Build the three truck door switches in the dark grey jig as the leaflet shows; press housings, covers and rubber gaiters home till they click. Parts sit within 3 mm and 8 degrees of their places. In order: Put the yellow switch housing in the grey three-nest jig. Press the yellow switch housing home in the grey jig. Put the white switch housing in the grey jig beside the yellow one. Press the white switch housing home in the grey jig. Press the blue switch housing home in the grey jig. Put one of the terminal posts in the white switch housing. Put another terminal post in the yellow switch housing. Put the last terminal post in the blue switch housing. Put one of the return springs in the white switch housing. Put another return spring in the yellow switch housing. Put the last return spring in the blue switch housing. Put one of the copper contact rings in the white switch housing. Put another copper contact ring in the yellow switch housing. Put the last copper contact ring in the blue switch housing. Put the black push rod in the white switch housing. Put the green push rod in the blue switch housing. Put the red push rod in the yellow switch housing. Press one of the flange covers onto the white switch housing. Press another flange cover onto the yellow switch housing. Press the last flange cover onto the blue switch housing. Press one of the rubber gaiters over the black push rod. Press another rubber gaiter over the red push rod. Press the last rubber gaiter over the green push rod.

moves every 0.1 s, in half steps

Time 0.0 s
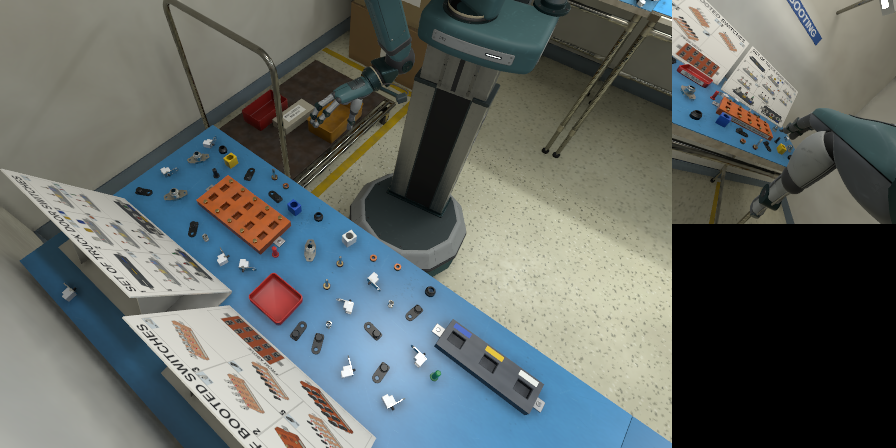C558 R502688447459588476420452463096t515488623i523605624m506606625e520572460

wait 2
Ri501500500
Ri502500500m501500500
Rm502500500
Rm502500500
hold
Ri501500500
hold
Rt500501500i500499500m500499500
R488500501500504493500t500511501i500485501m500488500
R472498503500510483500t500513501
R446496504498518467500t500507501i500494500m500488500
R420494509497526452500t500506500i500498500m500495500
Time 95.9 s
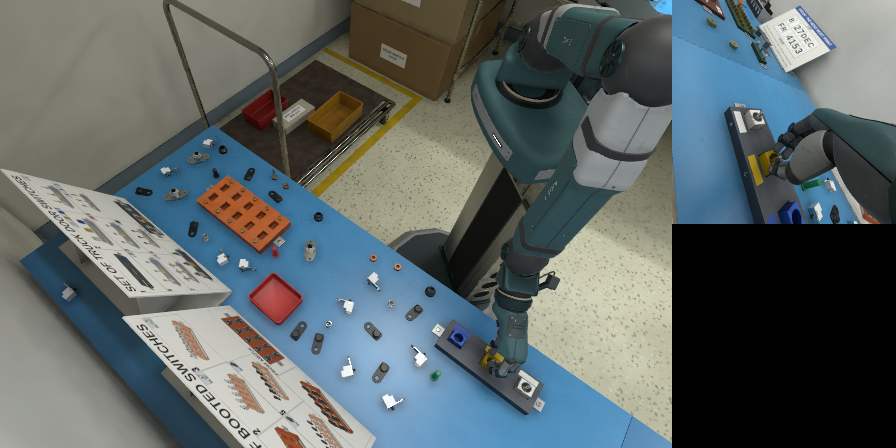C558 R586705298491599489491488401015t515532625i524562625m506562626e592569347

hold
hold
R498498501
R498482501
R498464504
R483458520502506499500
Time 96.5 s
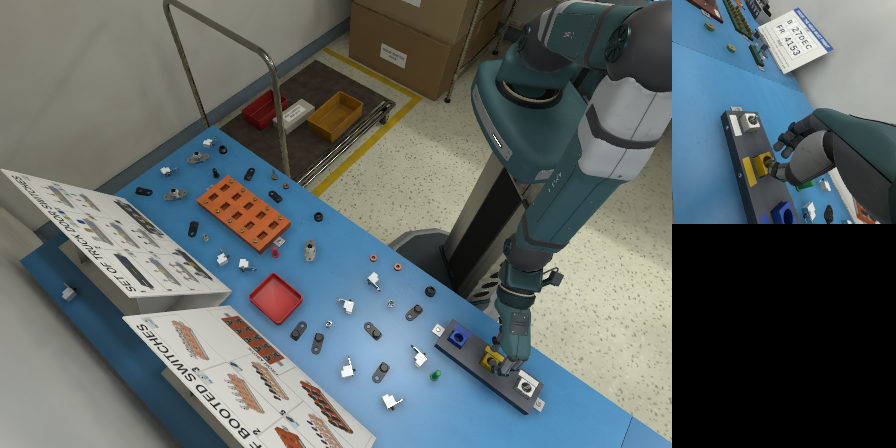C558 R585700299491599489491488401018t515531625i524563625m506564626e592566349

R463462537502512499500
R439474562500518500500
R418486582499526498500
R408494592500530497500
R408500594502532499500
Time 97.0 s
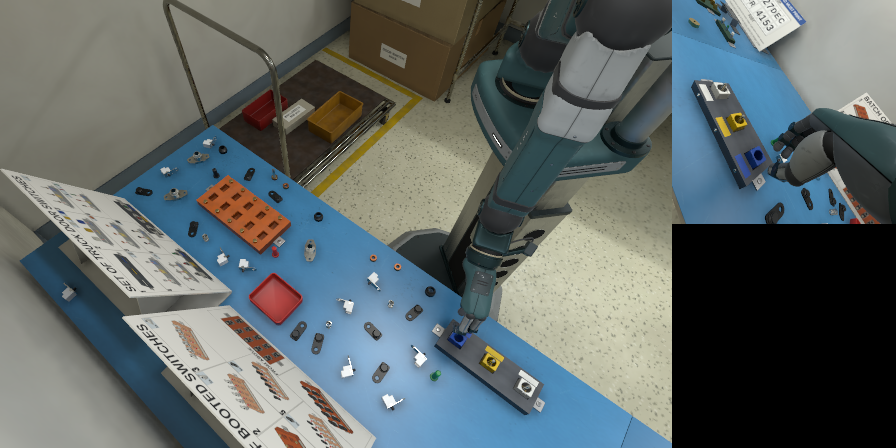C558 R567695318491599491469489405018t515531625i524563625m506564626e581558357

R405502594502534499500
R403502595502536499500
R403500595502538499500
R405502597500538500500
R403502598500540500500
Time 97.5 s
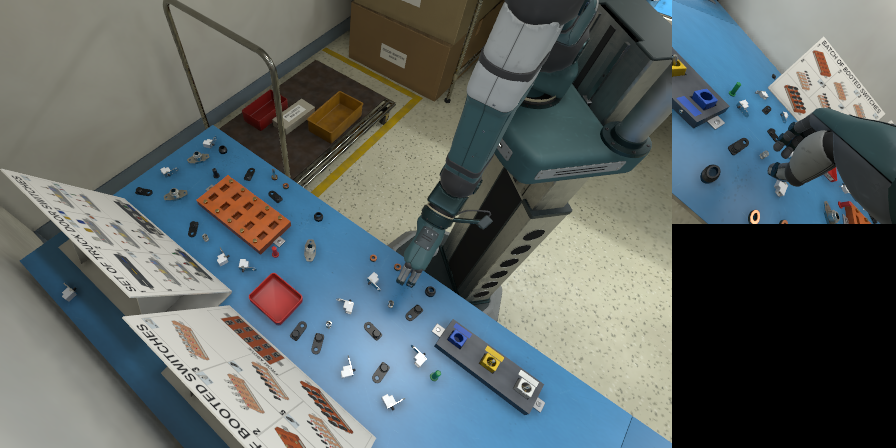C558 R543696342491599495440490421018t515531625i524563625m506564626e563558368

R403502598502540499500
R402502596502540499500
R403502598500538500500
R403502598500538500500
R403502598500538500500
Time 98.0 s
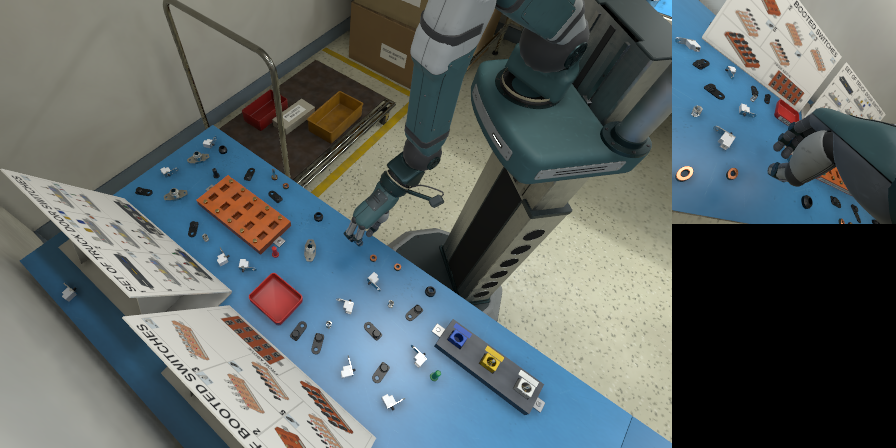C558 R518696367491600498416491447018t515531625i524563625m506564626e547558385

R403502601500538500500
R404500599500536500500
R404500599500534500500
R405502601502532499500
R405502601502530499500
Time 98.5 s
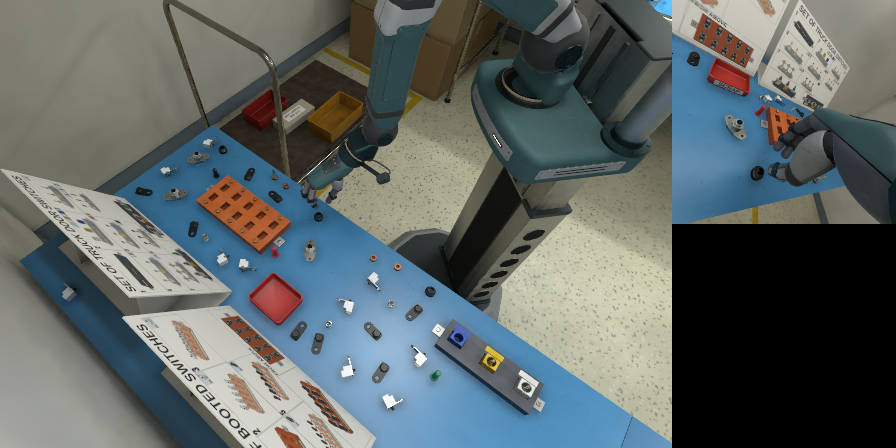C558 R494696392492600500403492476018t515531625i524563625m506564626e539559404

R405502601500528500500
R406502598500528500500
R406504598500526500500
R409510596500522500500
R417516590500520500500
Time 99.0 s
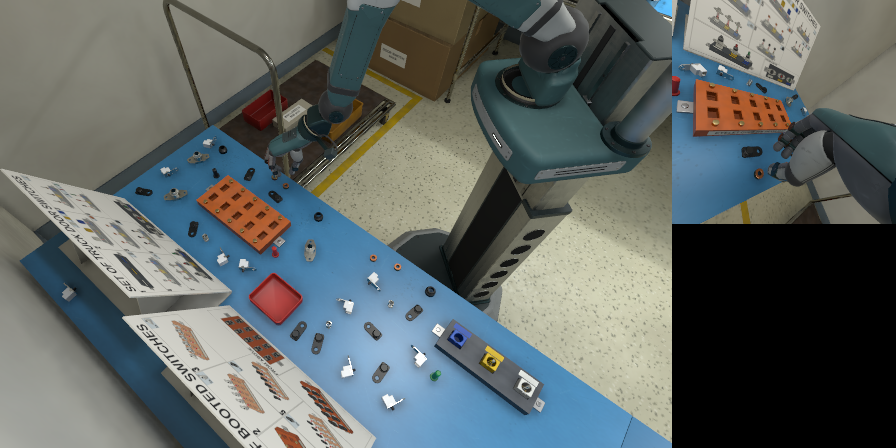C558 R469698416493600500400493499018t515531625i524563625m506564626e533564419

R439524566500514500500
R463526541500508500500
R483518520
hold
hold
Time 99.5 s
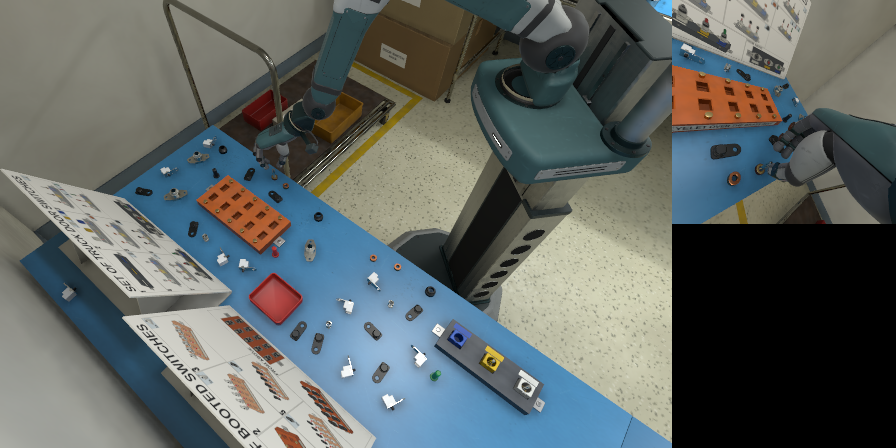C558 R462702424493600500400493504018t515531625i524563625m506564626e529571425

hold
R501512502
R500524503
R498530501498502501500
R500528500
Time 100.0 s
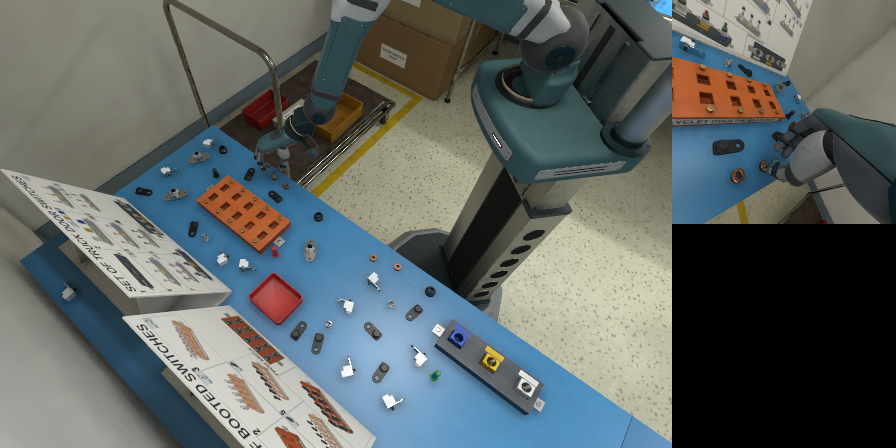C558 R462707424493600500400493505018t515531625i524563625m506564626e527574425

R501516502
hold
R500500500
hold
Rt500506500i500495500m500494500
hold
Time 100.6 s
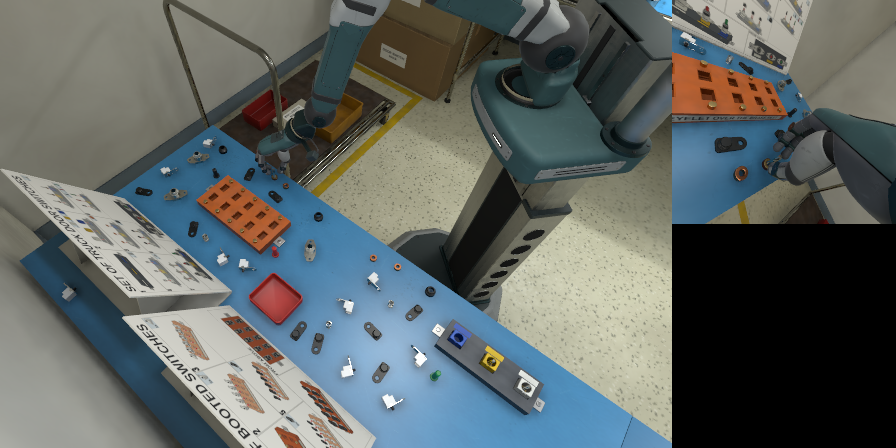C558 R462709424493600500400493505012t515533625i524561626m506561626e527576425

Rt500506500i500495500m500494500
Rt500506500i500494500m500494500
Rt500505500i500495500m500494500
Rt500506500i500494500m500494500
R500496500t500503499i499498499m500499499
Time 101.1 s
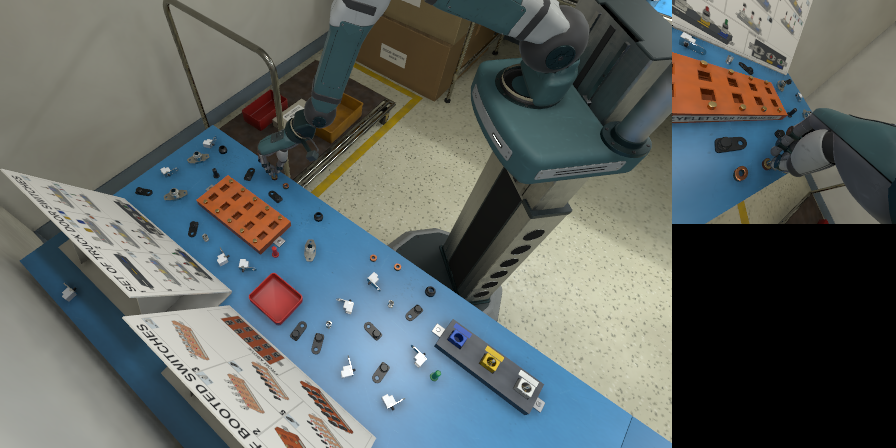C558 R462709424493600500400493505000t515541625i524554626m506552626e527576425

R500480500m500500499
R500462500
R502450499
R506446495500498500500i500499500
R527450473500494500500
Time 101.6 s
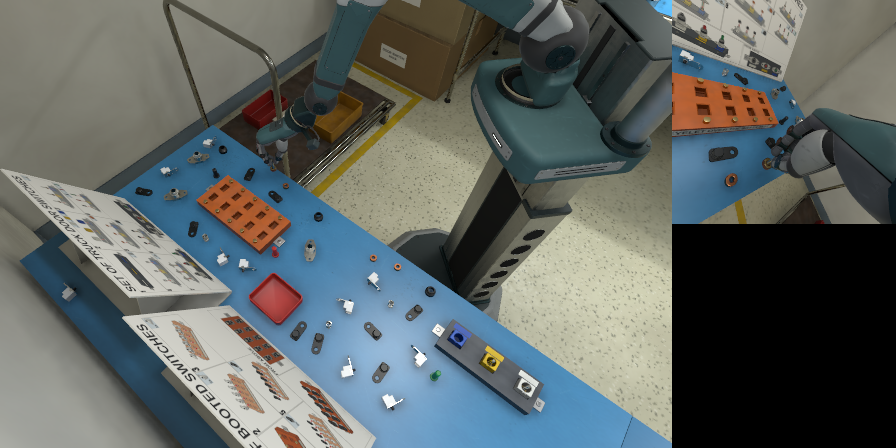C558 R463697423492600500400492504000t515541624i524555625m506553625e531568425

R550462446500488500500
R572476423500484500500
R584488409500480500500
R591494401499476498500
R593498397499474498500
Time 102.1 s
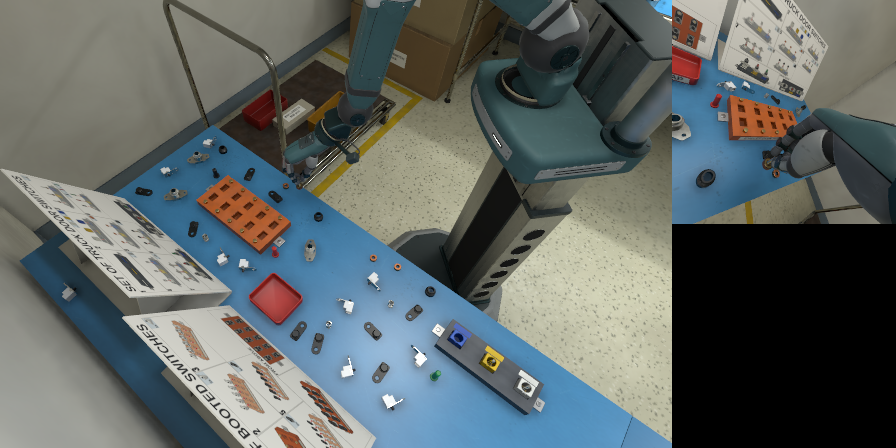C558 R484692402492600499401492487000t515541624i524555626m506553625e538557414

R592498398499474498500
R593498397499472498500
R592498396500470500500
R594498395500468500500
R594498395499466498500
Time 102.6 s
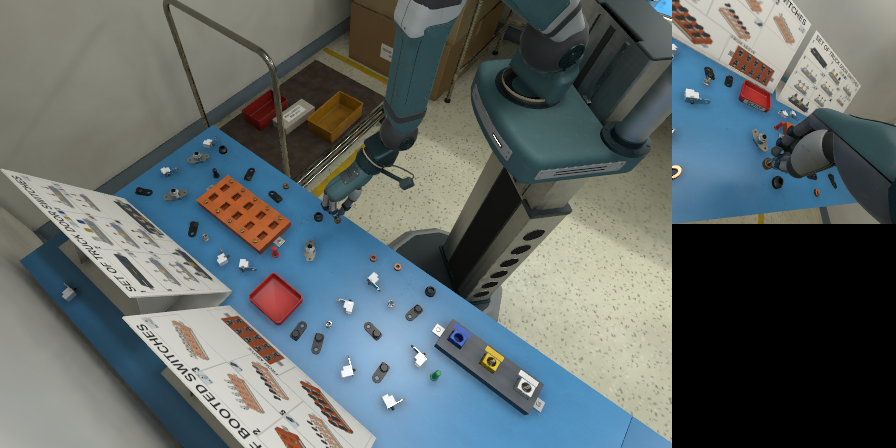C558 R509692376493600497409493460000t515541624i524555626m506553625e545554397

R595498396499464498500
R595498396499464498500
R596498393499462498500
R597498395499462498500
R597498395499462498500
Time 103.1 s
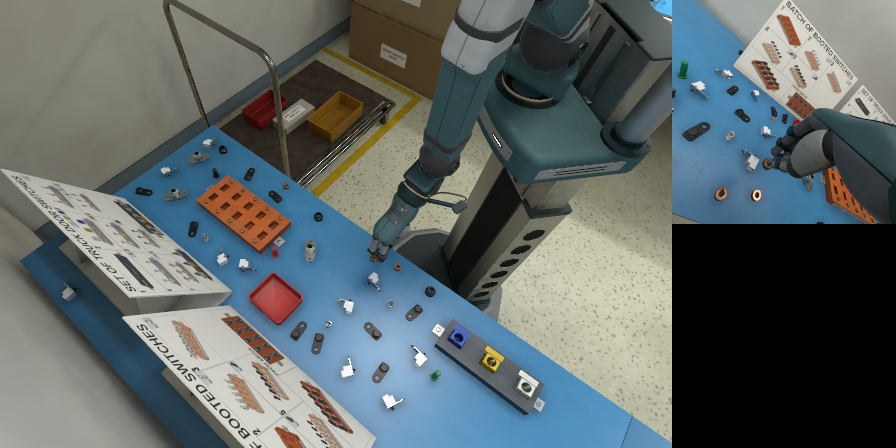C558 R534691349495600496427493432000t515541624i524555626m506553625e557552379

R597498395499462498500
R597498395499462498500
R597498395497464500500
R599500395499464498500
R596506398499466498500
